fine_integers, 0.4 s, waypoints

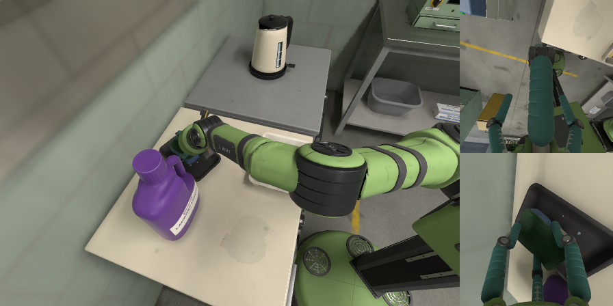R 503 -628 69, 24 -58 -78, -95 2 -31, 57. L 474 -55 303, 0 0 -100, 0 -100 0, 102. Camera 536 -174 622, -23 -53 -82, -90 43 -3
50322,-62830,6904,18396,-20788,9241,5686,47426,-5493,30291,-31415,-20,-12,10200

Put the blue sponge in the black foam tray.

50300,-62874,6023,18375,-20789,9286,5522,47407,-5438,30294,-31417,-27,2,10200
